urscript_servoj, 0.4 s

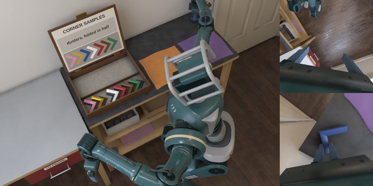R joints 82 101 -91 29 99 -86 -71, 89 -830 23, 1 -1 -100, 2 100 -1, 17. L joints -11 129 30 89 129 -103 18, 386 388 306, 0 0 -100, 0 100 0, 110. Torso joints 264. Base. Camera 39 806 1521, 17 -54 -83, -98 -19 -8
servoj([1.4228, 1.7566, -1.5828, 0.5032, 1.7313, -1.5086, -1.2396]) # right
rq_move(216) # right
servoj([-0.1913, 2.2542, 0.5181, 1.5573, 2.2554, -1.7925, 0.3160]) # left
rq_move(0) # left
set_torso([0.264])
set_base([0.000, 0.000, 0.0000])

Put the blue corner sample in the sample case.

servoj([1.3353, 1.8730, -1.2568, 0.7938, 1.5654, -1.6706, -1.0492]) # right
rq_move(235) # right
